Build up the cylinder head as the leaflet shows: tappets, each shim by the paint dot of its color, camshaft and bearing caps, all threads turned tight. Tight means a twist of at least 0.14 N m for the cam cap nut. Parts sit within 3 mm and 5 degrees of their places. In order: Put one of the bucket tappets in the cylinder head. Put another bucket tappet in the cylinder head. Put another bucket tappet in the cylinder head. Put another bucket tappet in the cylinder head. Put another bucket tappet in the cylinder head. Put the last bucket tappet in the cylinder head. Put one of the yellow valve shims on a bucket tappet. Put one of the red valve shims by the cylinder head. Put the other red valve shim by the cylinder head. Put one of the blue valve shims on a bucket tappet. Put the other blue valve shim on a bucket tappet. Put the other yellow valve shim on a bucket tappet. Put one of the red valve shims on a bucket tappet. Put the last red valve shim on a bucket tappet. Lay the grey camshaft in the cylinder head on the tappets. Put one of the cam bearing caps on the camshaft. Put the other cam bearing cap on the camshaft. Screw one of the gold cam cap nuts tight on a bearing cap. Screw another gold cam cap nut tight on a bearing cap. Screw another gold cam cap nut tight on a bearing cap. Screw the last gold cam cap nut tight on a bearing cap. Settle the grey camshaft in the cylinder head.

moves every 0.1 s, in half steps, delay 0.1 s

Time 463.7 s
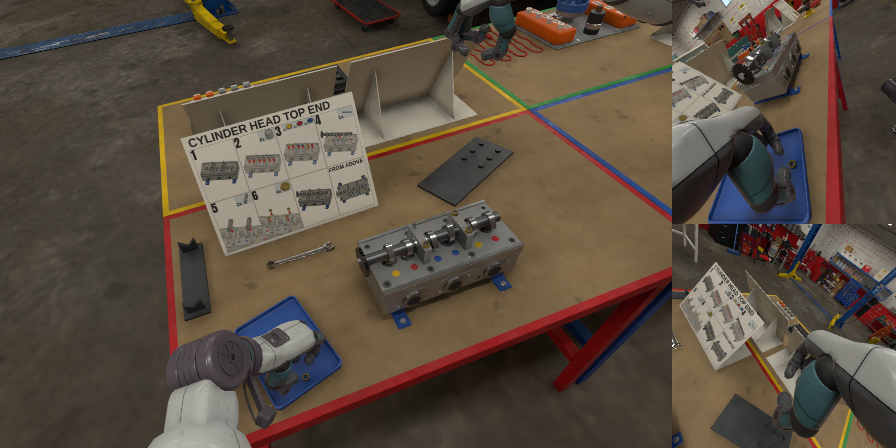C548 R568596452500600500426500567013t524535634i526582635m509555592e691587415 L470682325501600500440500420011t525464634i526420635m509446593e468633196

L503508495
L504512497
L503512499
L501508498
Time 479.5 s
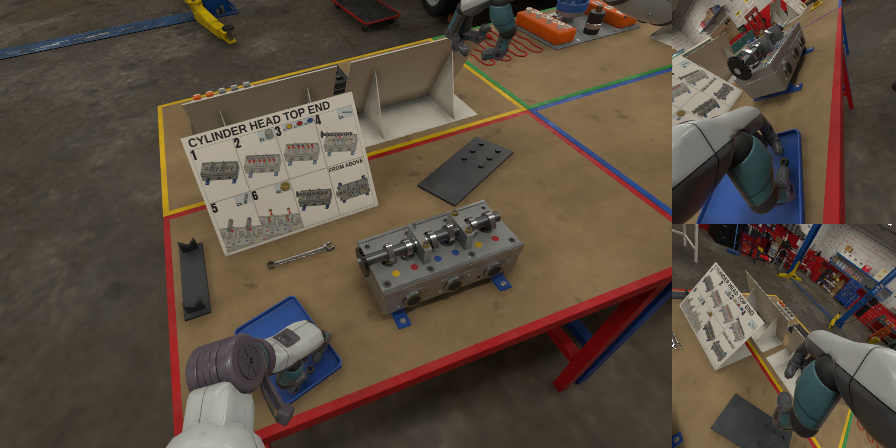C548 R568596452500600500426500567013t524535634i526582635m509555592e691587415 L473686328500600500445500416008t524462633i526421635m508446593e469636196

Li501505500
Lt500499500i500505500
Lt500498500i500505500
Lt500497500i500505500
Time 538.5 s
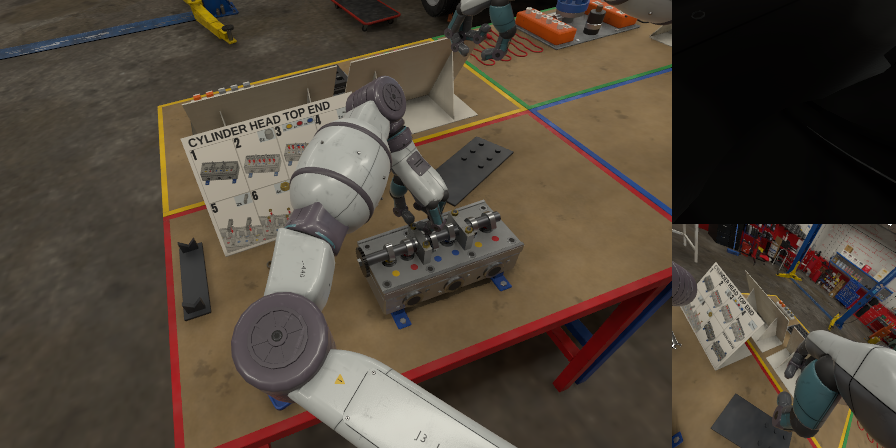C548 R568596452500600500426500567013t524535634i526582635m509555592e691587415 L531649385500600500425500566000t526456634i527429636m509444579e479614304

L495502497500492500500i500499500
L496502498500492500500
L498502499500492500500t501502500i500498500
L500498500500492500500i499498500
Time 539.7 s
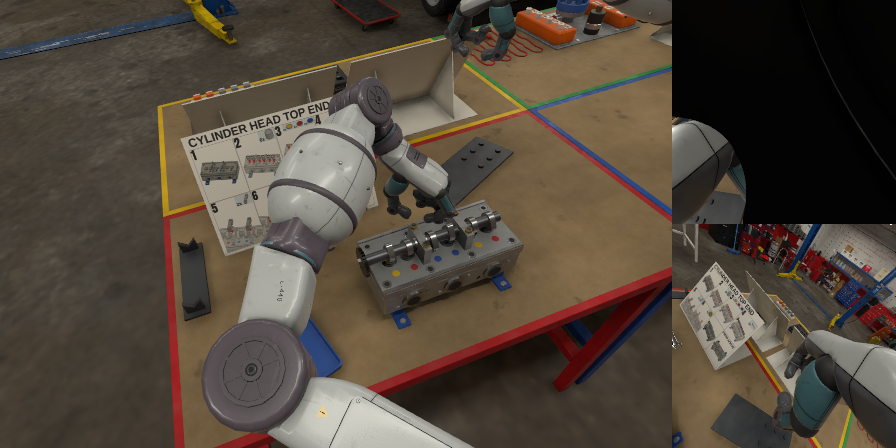C548 R568595452500600500426500567013t524535634i526582635m509555592e691587415 L531643385499600502404498528011t524464633i526419635m509445591e473612294

L506496497503464499500
L504494500504462500500
Re498500499 L507498499504464500500e485490460
L507498499503464499500
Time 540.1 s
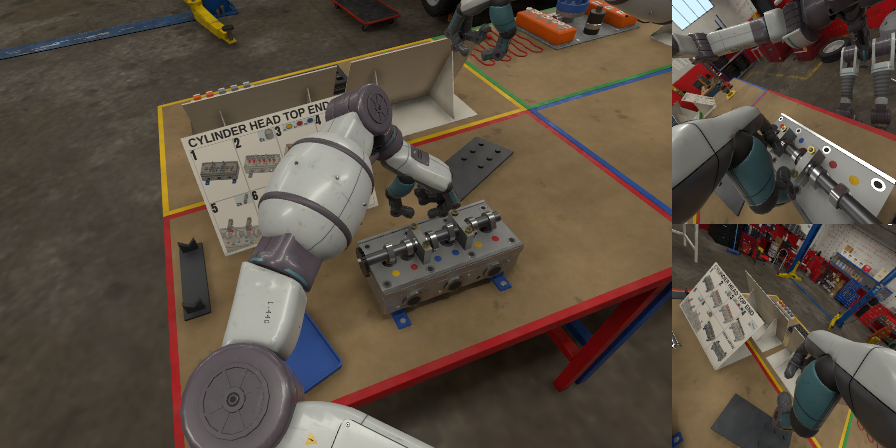C548 R568596452500600500426500567013t524535634i526582635m509555592e691586415 L533642385497600504400497500011t524464633i526419635m509446593e470610287

L508496498503464499500
L508494498504464500500
L508498498504464502500e490480463
L507498499502464501500
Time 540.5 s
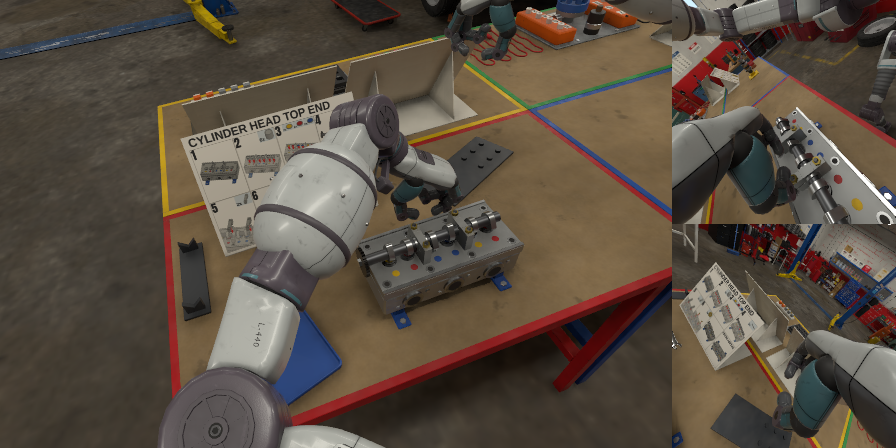C548 R568596452500600500426500567013t524535634i526582635m509555592e691586415 L534641384496600504404497473011t524464633i526419635m509446593e467608279

L509496500502464501500
L507496499504464502500
L507496499504464502500
L508496498504464502500e497472471
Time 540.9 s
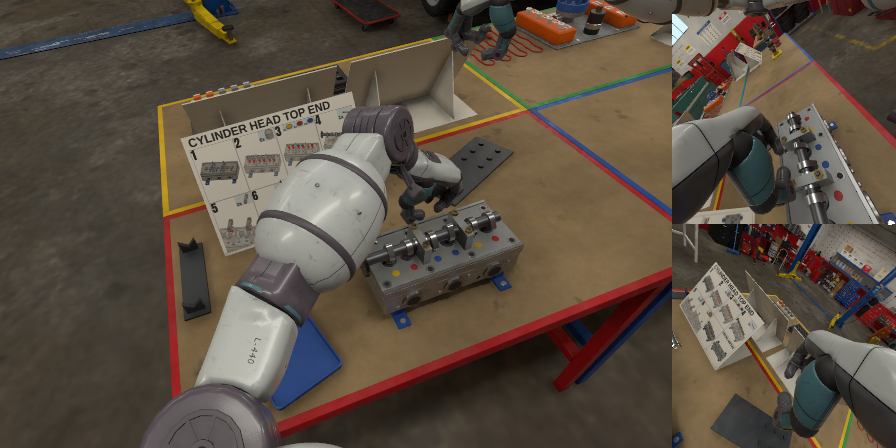C548 R568596452500600500426500567013t524535634i526582635m509555592e691586415 L536640384493600504415496448011t524464633i526419635m509446593e466603273

L510496499504466502500
L509496500502466501500
L507498499502464501500e504468484
L507498499501464503500
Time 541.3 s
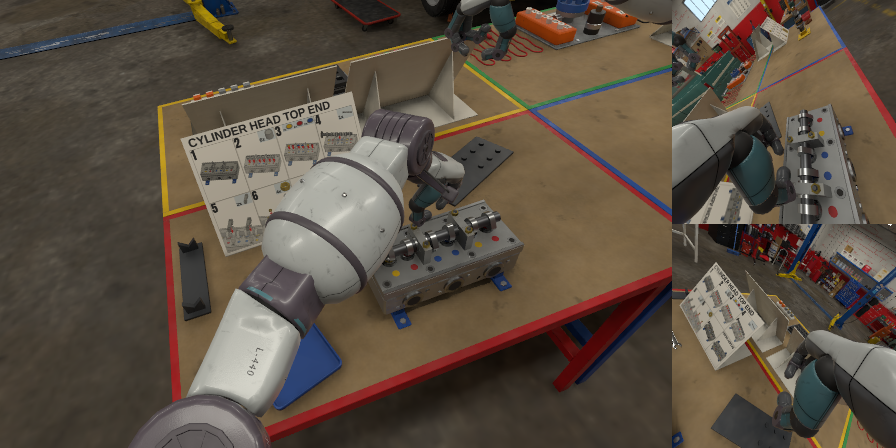C548 R568596452500600500426500567013t524535634i526582635m509555592e691586415 L538640384491600502435496424011t524464633i526419635m509446593e467596268

L509496500501464503500
L509496500501464503500
L509496500503464504500
L509498500501464503500e512462502
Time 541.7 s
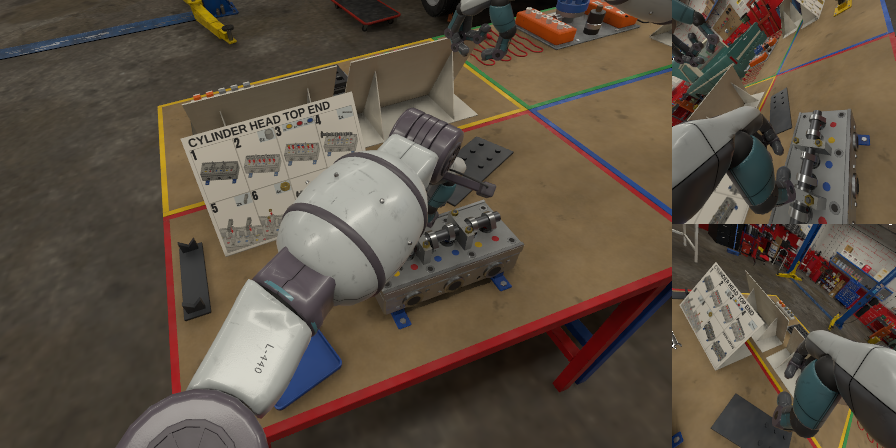C548 R568596452500600500426500567013t524535634i526582635m509555592e691586415 L540639384488599500458495409011t524464633i526419635m509446593e468589268

L509496500501466503500e515460506
L509496500501466503500
L507498499500464504500
L507498499498464504500
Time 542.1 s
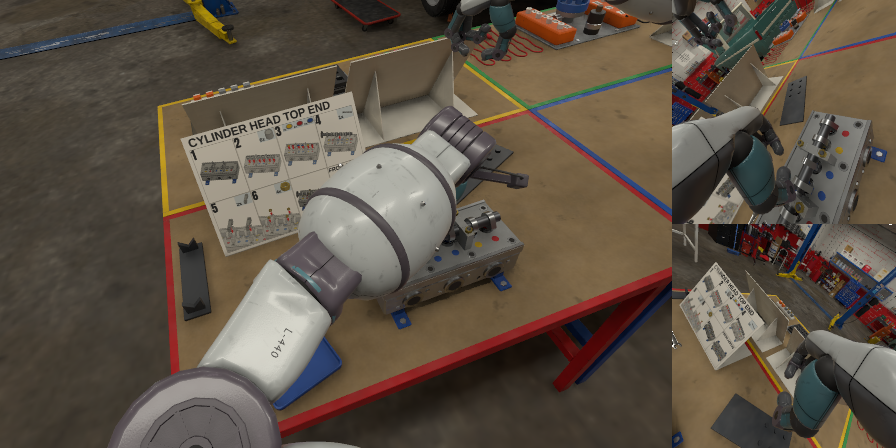C548 R568596452500600500426500567013t524535634i526582635m509555592e691586415 L541638384488599497481495402011t524464633i526419635m509446593e471583269

L509496500498464504500e515482526
L508496502500464504500e512494532
L508498502499464502500e514492533
L506498501499464502500
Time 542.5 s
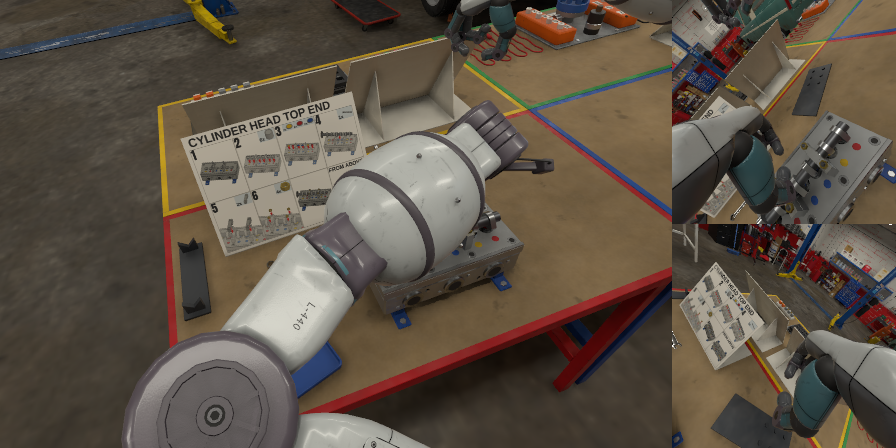C548 R568596452500600500426500567013t524535634i526582635m509555592e691586415 L543638384487599493508494401011t524464633i526419635m509446593e474579274

L509496500498466504500
L509498500498468504500e519488536
L506498501498480504500e511498526
hold
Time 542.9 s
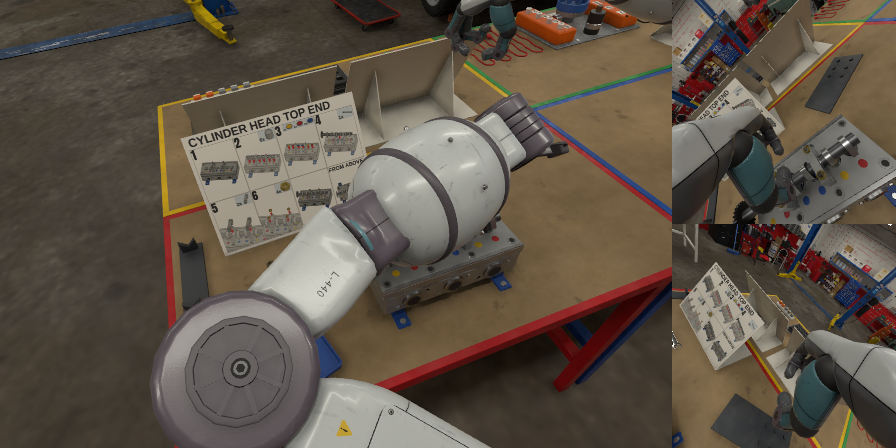C548 R568596452500600500426500567013t524535634i526582635m509555592e691586415 L545637384488599489534493406011t524464633i526419635m509446593e478576282

hold
L498500499500500500500
hold
Lt501503505i499495507
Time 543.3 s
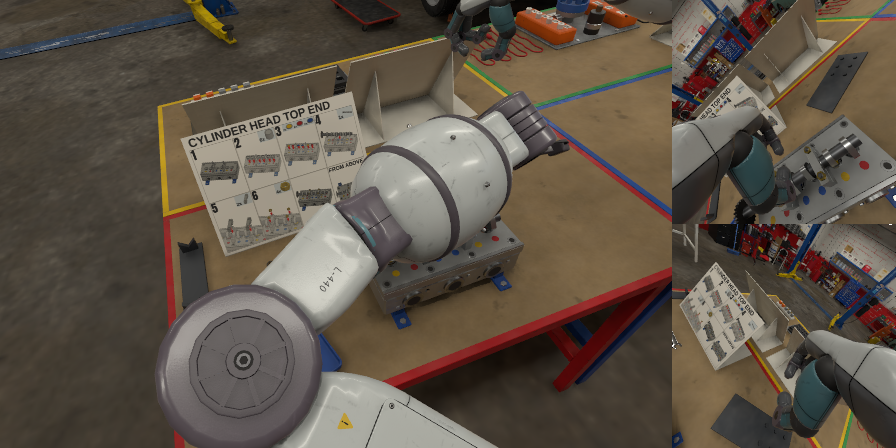C548 R568596452500600500426500567013t524535634i526582635m509555592e691586415 L544637384488599489534493406011t524464633i526419635m509446593e478576282

Lt500516516i496480517
Lt499533520i496463518
Lt500539514i498463510
Lt498532504i500472500
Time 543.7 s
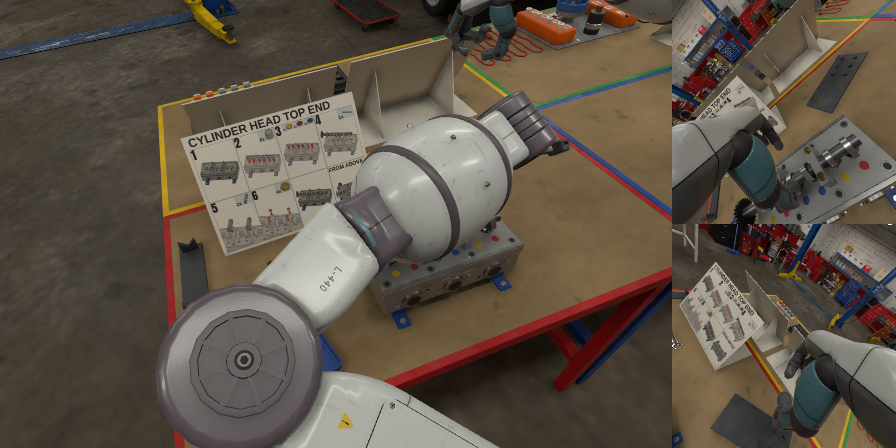C548 R568596452500600500426500567013t524535634i526582635m509555592e691586415 L544637384488599489534493406049t524487652i521390655m509446593e478576282

Lt498518499
Lt498509498
Lt499504499
hold
hold
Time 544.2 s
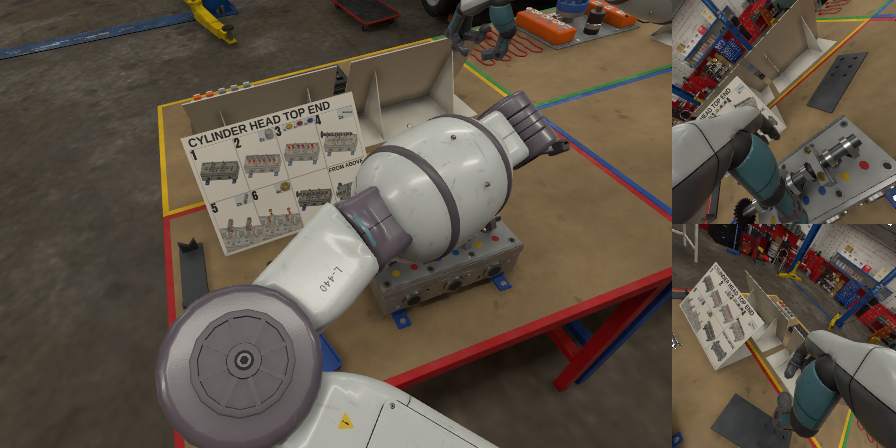C548 R568596452500600500426500567013t524535634i526582635m509555592e691586415 L544637384488599489534493406085t522514652i522370653m509446593e478576282

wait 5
L500502500i500503501
L501506498t500497501i500511502
L499510497t500493502i500514502
L499510497t500490501i500514501
L499510497t500489501i500511500
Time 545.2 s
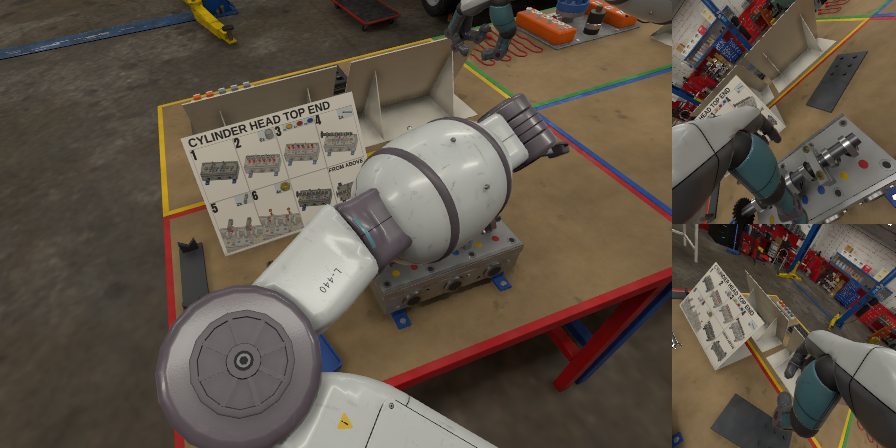C548 R568596452500600500426500567013t524535634i526582635m509555592e691586415 L544638384488599489534493406078t522511653i522381655m509446593e478576282

L499510497t499490500i499510500
L499512497t499490500i499511500
L499512497t500490500i500511500
L497510496t500490500i500511500
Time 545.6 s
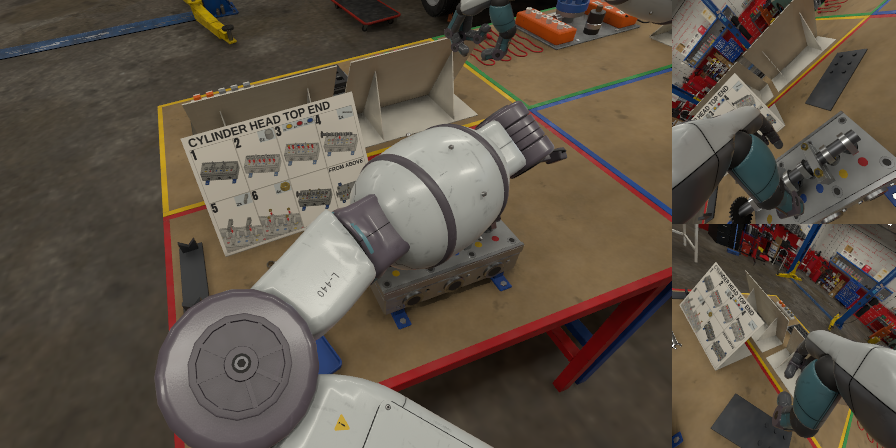C548 R568596452500600500426500567013t524535634i526582635m509555592e691586415 L544641383488599489534493406057t521498654i521395655m509446593e477577282

L496510498t500491500i500511500
L498512499t500491500i501511500
L498514499t500491500i501505500
L499512497503500499500t500491500i500504500
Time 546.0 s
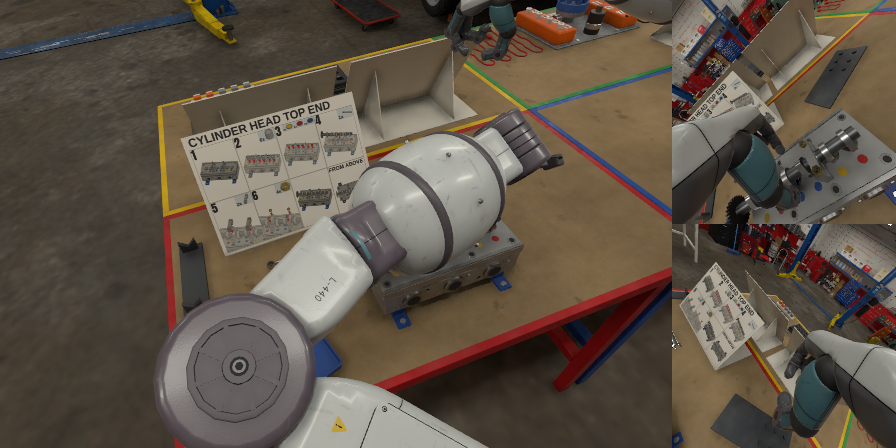C548 R568596452500600500426500567013t524535634i526582635m509555592e691586415 L544643383488599489534493406039t521486654i522408655m509446593e477579282

L499512497t500490500i500502500
L499512497t500500499
L498512499t501493498i502510498m500500499e502500501
L498512499t500498500i500501500m500500501
